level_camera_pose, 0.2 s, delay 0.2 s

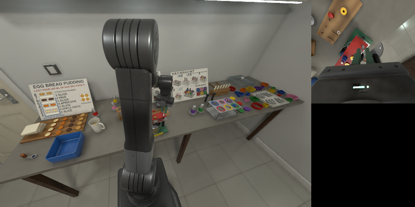R 59 508 518, 0 100 0, 91 0 -42, 14. Base. Camera 685, 0 65 76, 100 0 0
R515627380500600500591500458014 B500500500

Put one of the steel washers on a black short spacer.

R514629380500600499591500458010
